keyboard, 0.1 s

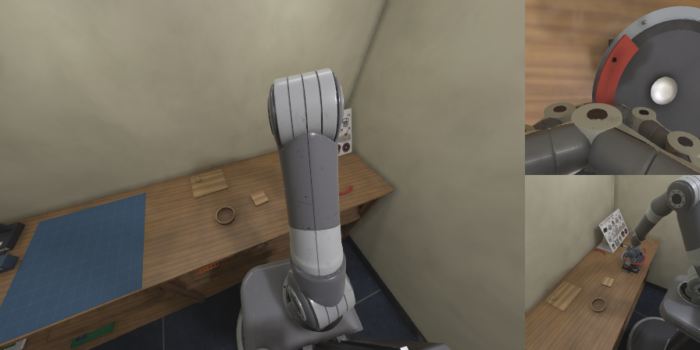R 185 726 532, 13 97 18, 93 -18 33, 6, tips 0 -24 167, 30 -52 59, 0 5 174, -30 -53 56. Base. Camera 864, 0 75 66, 100 0 0

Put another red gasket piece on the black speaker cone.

> a1 f3 x6
